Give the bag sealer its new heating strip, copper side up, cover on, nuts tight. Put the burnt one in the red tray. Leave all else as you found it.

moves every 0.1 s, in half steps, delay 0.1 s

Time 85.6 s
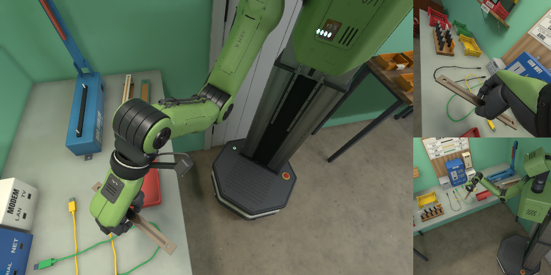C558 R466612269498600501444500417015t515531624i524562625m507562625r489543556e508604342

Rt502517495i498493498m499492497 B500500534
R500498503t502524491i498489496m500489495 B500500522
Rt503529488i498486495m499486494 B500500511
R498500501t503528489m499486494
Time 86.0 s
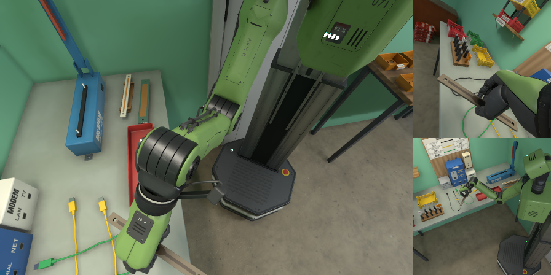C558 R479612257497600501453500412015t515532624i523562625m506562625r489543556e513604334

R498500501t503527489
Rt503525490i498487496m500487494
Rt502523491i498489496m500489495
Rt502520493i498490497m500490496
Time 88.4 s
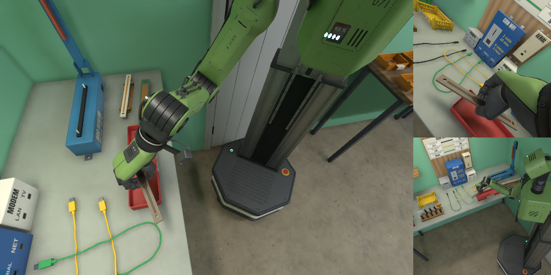C558 R462625298502600503411503455015t515532624i523562625m507562625r489543556e499612370

R484520573500526506500
R489516557498520504500t501514496i499494498
R493514543498516504500t501512496m499494497
R496514525498510501500t501511497m499494498
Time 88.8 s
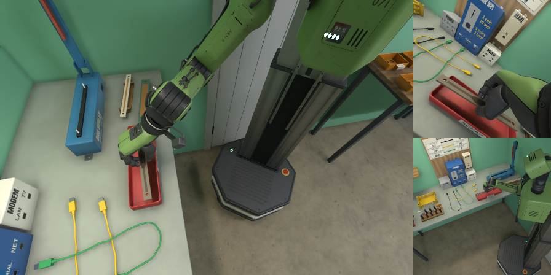C558 R458629313498600502404499473015t515532624i523562625m507562625r489543556e495610387

R498516510t501512497
R498514501t501516495i499493498m500493497
Rt502518494m500492496
Rt501517495m500493497
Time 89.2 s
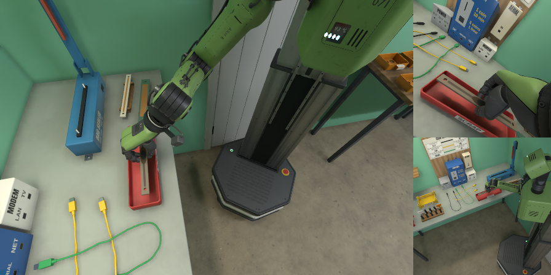C558 R457632317498600501403498478015t515531624i523562625m506562625r489543556e495609391

Rt501515495
hold
R502508499
R500520500499498498500t501516495
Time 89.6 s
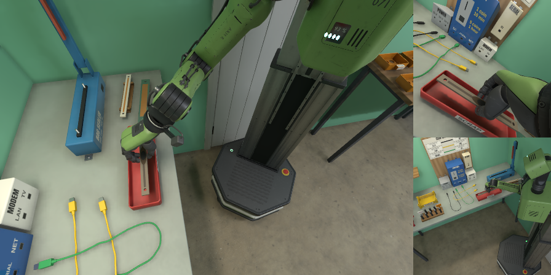C558 R457633317498600501403498478015t515532624i523562625m506562625r489543556e495609391

R500532500500498497500t501517495m500492497
R500540500499498496500
R500538500
R501532502500500497500t501515496
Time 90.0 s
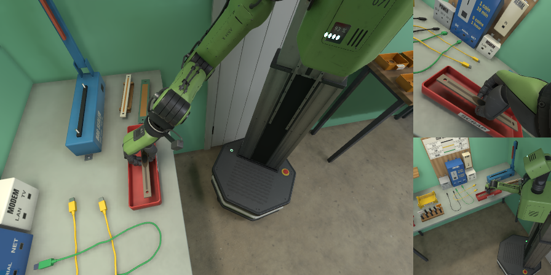C558 R457639316500600500403500476015t515532624i523562625m507562625r489543556e497610393

R501524502500500497500t501513496i499493498m499493497
R500518500t501511496i499494498m499494497
R500512500t500509497i499495498m499495498
R500506500500498500500
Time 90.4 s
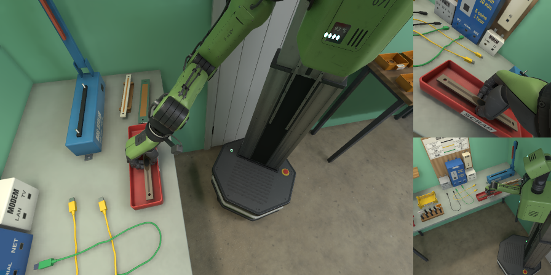C558 R457645317502600500403502476015t515532624i523562625m506562625r489543556e498611394

Rt501515496i499493498m500493498
Rt502523492i499489497m500489496
Rt502525491i499488496m500488495
Rt501511497i499495499m500495498
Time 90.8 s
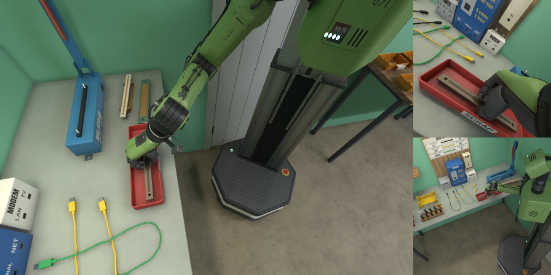C558 R457645317502600500403502475015t515532624i523562625m506562626r489543556e499611394

Rt500499500i499501500m499500500
Rt500498500i499502500m499502500
Rt500496500i500503500m499504500
R502500499t500496500i500503500
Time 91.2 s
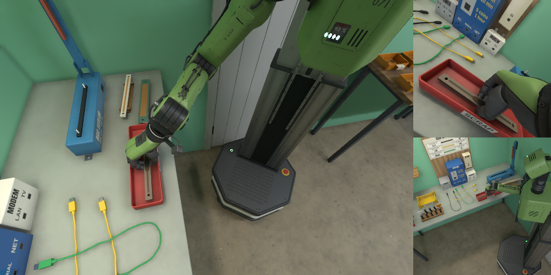C558 R457645317502600500403502475016t515531624i523564626m506562626r489543556e499611394

hold
Rt499494500m500505500
Ri500499499
Rt499492500m501506500
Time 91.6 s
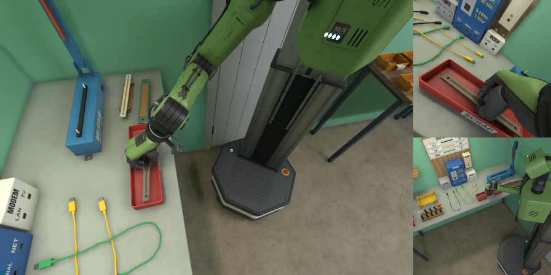C558 R457645317502600500403502475017t516532624i523566626m505562625r489543556e499611394

Rt499491501m501507501
Rt498490501m501508501
Rt498490501m500508501
R502498499t498489501m500509501
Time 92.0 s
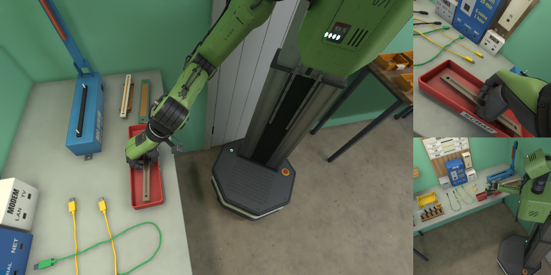C558 R457645317502600500403502476017t516531623i523565625m506562624r489543556e498611394

R502490499t498488501m500510502
R502480499501500502500t498488501m500510502
R502472499501502502500t499490501m500508502
R500464497501502502500t500503500m501500500r501497510
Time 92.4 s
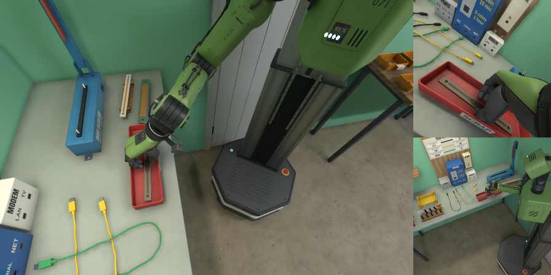C558 R457643317501600501403501476027t514525624i523565625m506568625r489543556e498611394

R502458499503502503500t503525494i499492498m500487496r501498508
R502460499t506545482i498482494m499477491r500499504
R500466500500500503500t500497501i501503501m500501501
R500480500501500502500t498482506m501508504r500500503
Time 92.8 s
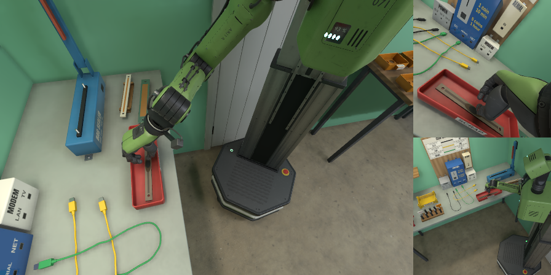C558 R457634316499600502403500477000t517545619i522557622m506559622r490540563e495610391

R500492500
R500498500500500500500m500503501
R500500500
hold
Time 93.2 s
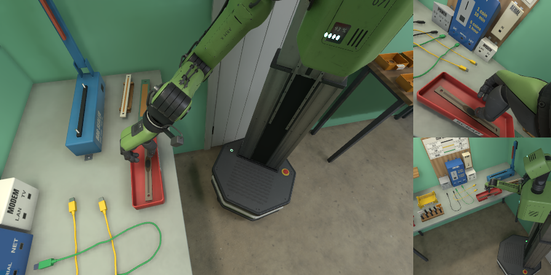C558 R457632317498600502403499477024t515528624i524566625m507567625r490540566e494609390

R500492500
R502482499501500502500
R502470499
R502462499503502503500
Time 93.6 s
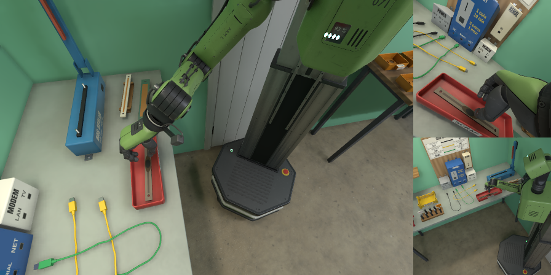C558 R457630317498600502403498477025t515527625i524566625m506567625r490540566e494609390

R503450497503500503500
R509442492503496503500
R519456486504490499500
R530480476505482496500
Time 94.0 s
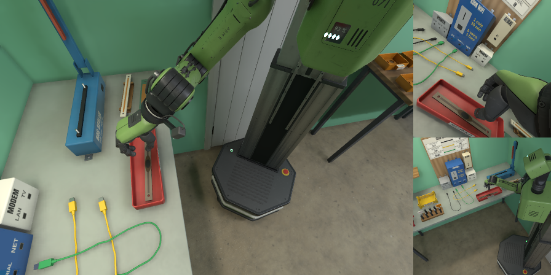C558 R458620316496600504403497477025t515527625i524566625m506567625r490540566e491608385

R540492470503474495500
R546494465503470495500
R549496462503466495500
R549496459503464495500
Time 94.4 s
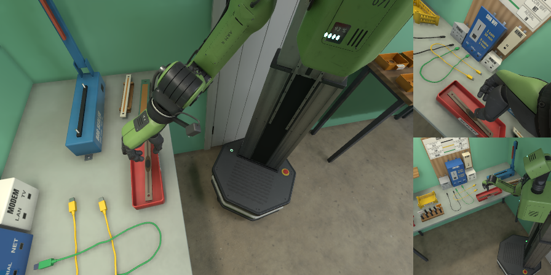C558 R466616310498600506408501460025t515527625i524566625m506567625r490540566e496611377

R552494459502464496500
R552494459500466497500
R552496459499466498500
R551496461497464500500
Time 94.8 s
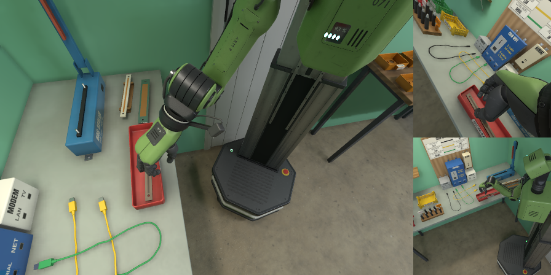C558 R477615301499600508422504437025t515527625i524566625m506567625r490540566e504614368

R549494462497466500500
R546494465497468500500
R539492469496472501500
R533490474497478503500
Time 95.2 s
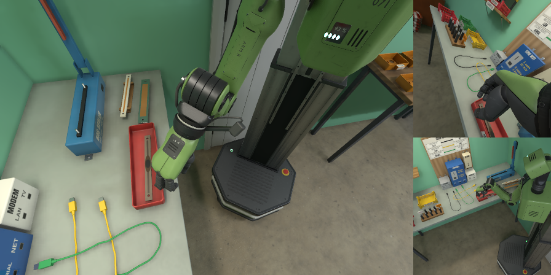C558 R487614293497600506441503419025t515527625i524566625m506567625r490540566e514617361

R527492482497484503500
R518494487498488501500
R512496492498492501500
hold
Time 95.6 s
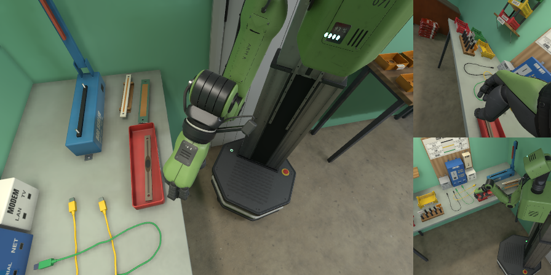C558 R493612289495600503452500412025t515527625i524566625m506567625r490540566e519617357

hold
hold
B500500497
B500500489
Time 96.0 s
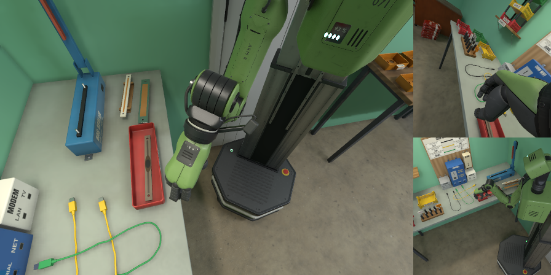C558 R493612289495600502454500411025t515527625i524566625m506567625r490540566e520617356

B500500479
R498500501 B500500469
B500500460
B500500451
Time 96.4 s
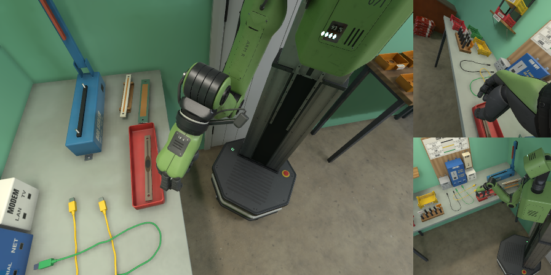C558 R487612295495600503447500415025t515527625i524566625m506567625r490540566e519617360

R500498500500502500500 B500500444
R500498503 B500500438
B500500432
B500500427
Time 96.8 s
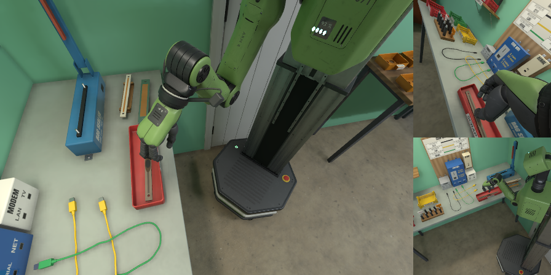C558 R474612314496600504433500426025t515527625i524566625m506567625r490540566e516617371

R500500500 B500500423
B500500420
B500500419
B500500419
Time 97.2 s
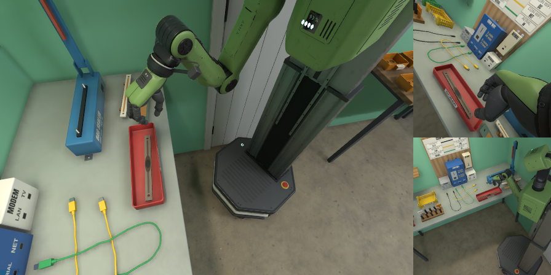C558 R462612342497600505417500444025t515527625i524566625m506567625r490540566e516617387

B500500420
B500500422
B500500426
B500500431
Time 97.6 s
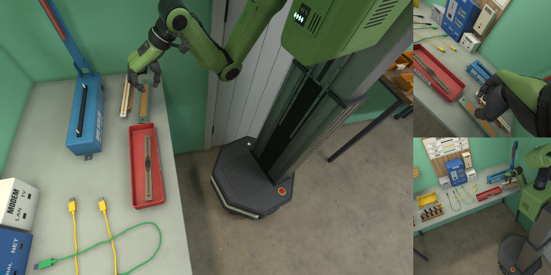C558 R456612372498600505406500465025t515527625i524566625m506567625r490540566e520617403

B500500437
B500500444
B500500451
B500500460
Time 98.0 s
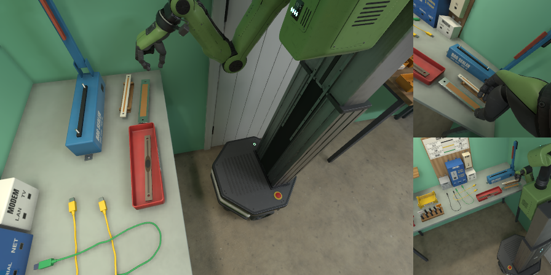C558 R457612396499600506402500483025t515527625i524566625m506567625r490540566e526617415

R499500498 B500500469
B500500478
R500500497 B500500488
R500500497500498500500
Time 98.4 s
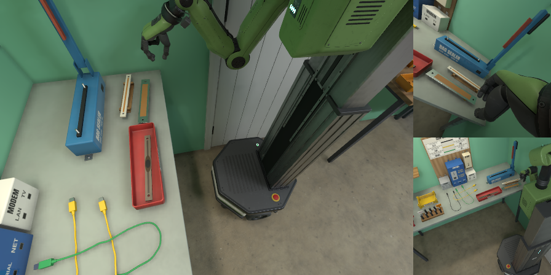C558 R459612407499600506400500491025t515527625i524566625m506567625r490540566e530617421

hold
R500500500500500500500
hold
hold
R492504497t500495500i500506500m500506500
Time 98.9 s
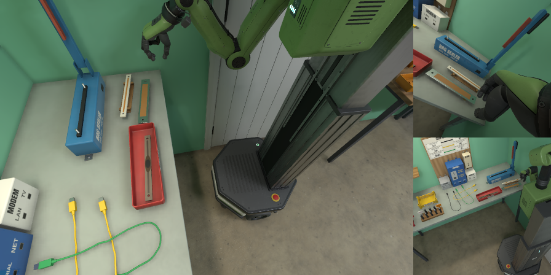C558 R459612407499600506400500491025t515527625i524566625m506567625r490540566e531617421

R481508493
R467514489497500500500m500504500
R458520486
R447528482496500498500
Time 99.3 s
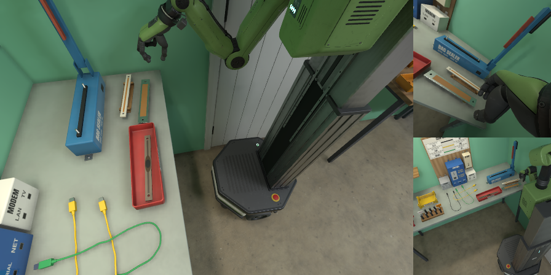C558 R455614405499600505400500491035t514522625i524572625m506572625r490540566e529617420

R438534478494500500500
R431542473493500501500
R430546468493500501500
R434546467494498500500
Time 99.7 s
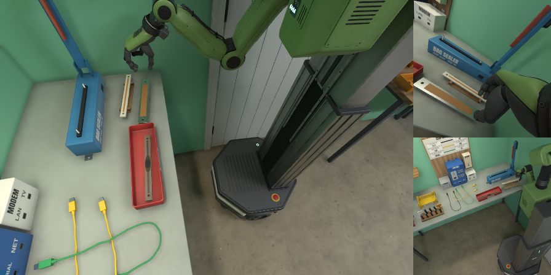C558 R442621400500600501400500491035t514522625i524572625m506572625r490540566e524615416

R441544469496498501500
R452540473496498501500
R463536476496500501500
R471536483
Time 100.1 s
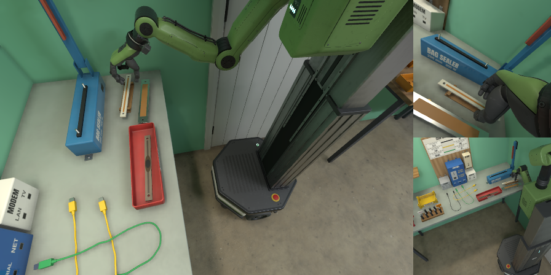C558 R430631394501600497401501489035t514522625i524572625m506572625r490540566e519611412

R478538487498500501500
R488530492
R495520497
R499510498
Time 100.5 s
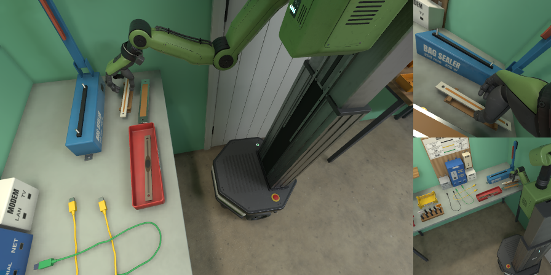C558 R425638391501600496401500489035t514522625i524572625m506572625r490540566e517610411

R502504499500500500500
hold
hold
R500508500
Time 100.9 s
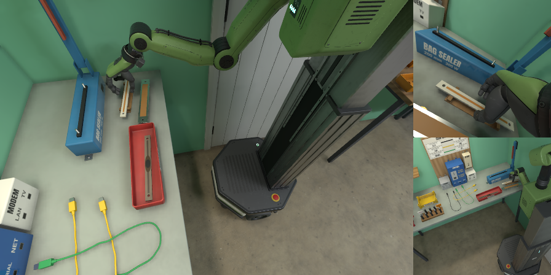C558 R425640391501600495401500489035t514522625i524572625m506572625r490540566e517611410

R500518500
R501522502
R501518502
R500512500
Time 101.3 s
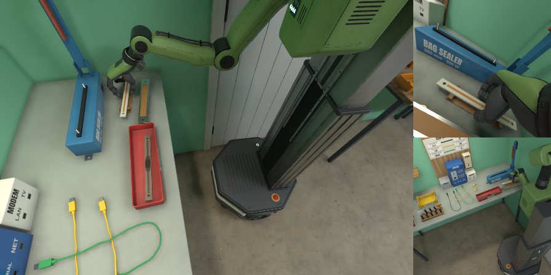C558 R425643391501600495401500489035t514522625i524572625m506572625r490540566e518611411

R500504500
hold
hold
Rt501506500i500496500m500495500
Rt501507500i500489500m500489500
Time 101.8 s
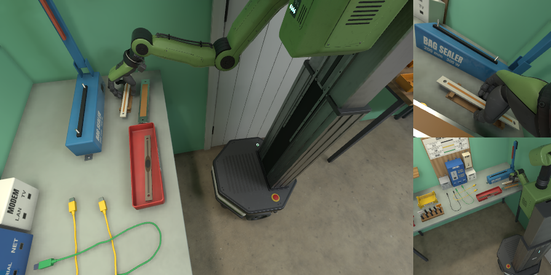C558 R425644391501600495401500489035t514522625i524572625m506572625r490540566e519611411

Rm500495500
Rt500505500i500495500m500494500
Rt500501500m500499500
Rt501517494i499492497m500490496r500500498
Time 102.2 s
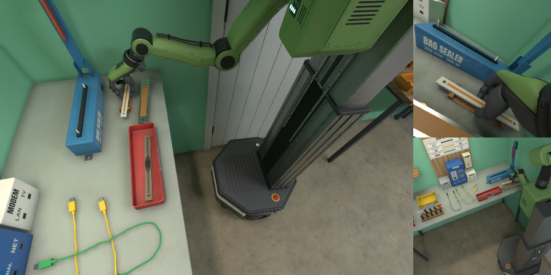C558 R425644391501600496401500489020t515529625i524563625m506564626r490540566e519611411

Rt504538481i497481492m499481490r500500497
Rt507548470i496474488m498475485
Rt506544473i496476489m498476487r500500497
R500498500t506543474i497475489r500500497
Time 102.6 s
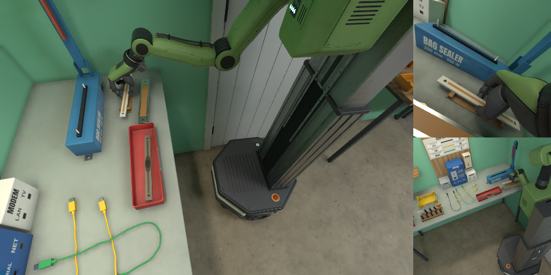C558 R425644391501600496401500489013t516533623i523562625m507562625r490541564e519611411

R500496500t505540478i498476490m497478489
R500492500t504535483i500480492m498481491r500500497
R500490500t502529487i502483494m497485493
Rt501522491i501488496m496488495r500501497
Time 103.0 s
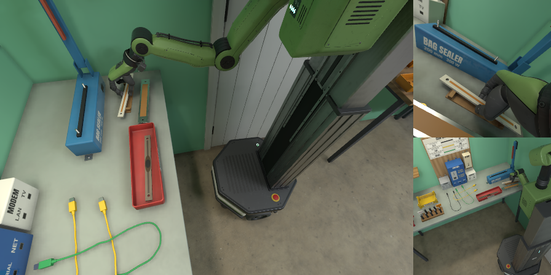C558 R425643391501600496401500489013t516533624i520561625m509561625r490541560e518611411

Rt500515495i500492498m497491497r500501497
Rt499510497i500494498m500494498
Rt499508498i500495499m500495498r500501498
Ri500496499r500496502
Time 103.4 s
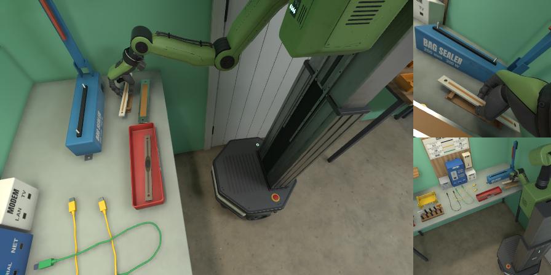C558 R425643391501600496401500489015t515531624i523562625m506561625r490542557e518611411

hold
Rt501510497m500496498
hold
hold
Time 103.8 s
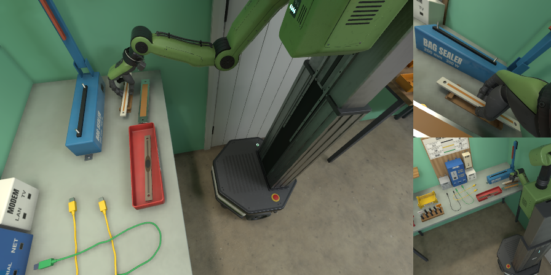C558 R425643391501600496401500489016t515530624i524561625m506561625r490538559e518611411

hold
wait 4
R500490500
R500478500
R497468500
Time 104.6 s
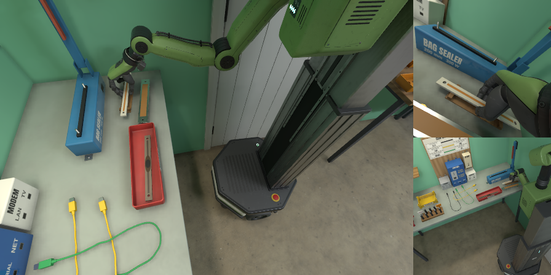C558 R425642391501600496401500489016t515531624i524562625m506562625r490538559e518611411

R496462498
R496452498
R496440498
R499432498
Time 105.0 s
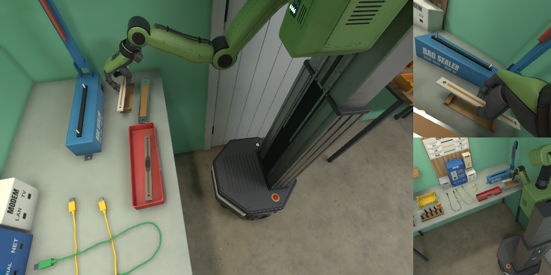C558 R424634391500600495401500489016t515531624i524562625m506562625r490538559e516609410

R500428500
R503436500
R503446500
R503460500
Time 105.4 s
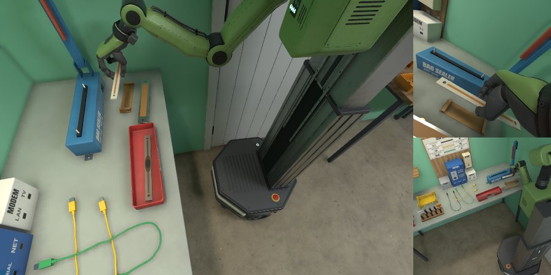C558 R424619391500600495401500489016t515531624i524562625m506562625r490538559e511606409

R503472500
R503486500
hold
hold
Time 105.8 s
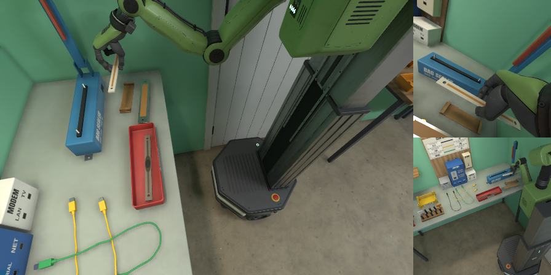C558 R425613391501600495401500489016t515531624i524562625m506562625r490538559e508604409

hold
B500500505
B500500519
B500500538
R499500496 B500500552
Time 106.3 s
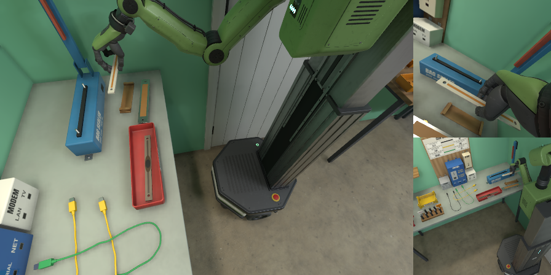C558 R424613388501600495401500487016t515531624i524562625m506562625r490538559e508604407

B500500555
B500500549
R501498502 B500500534
B500500515
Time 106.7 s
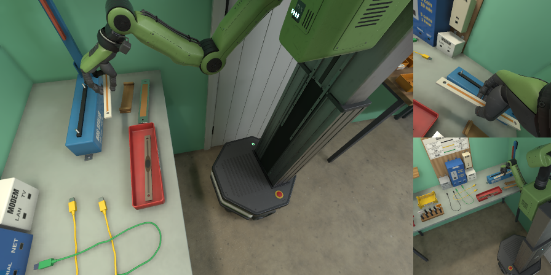C558 R425613362502600496404500472016t515531624i524562625m506562625r490538559e504604395

R501498504
hold
hold
hold
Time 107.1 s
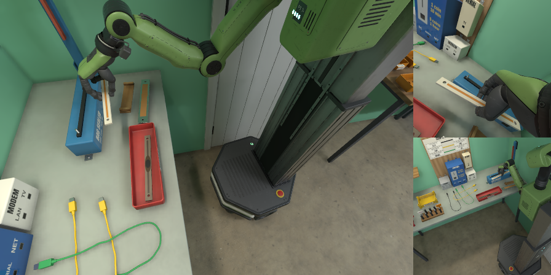C558 R425613359501600496405500469016t515531624i524562625m506562625r490538559e504604393

hold
R492502499
R480504499500502500500
R466506498500504500500
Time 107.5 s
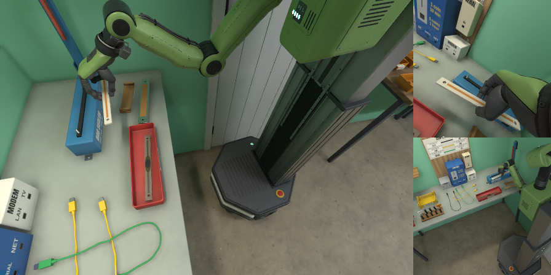C558 R425613359502600496405500470016t515531624i524562625m506562625r490538559e504604393

R456510496500504500500
R444514496500506500500
R435516499498506501500
R435516501500506503500
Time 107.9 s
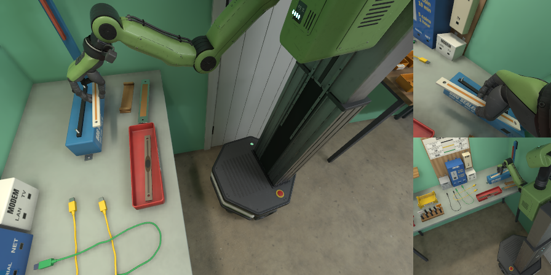C558 R416615358502600496404501473016t515531624i524562625m506562625r490538559e498599393

R439516503498506501500
R450514504498506501500
R464512505498506501500
R480514504
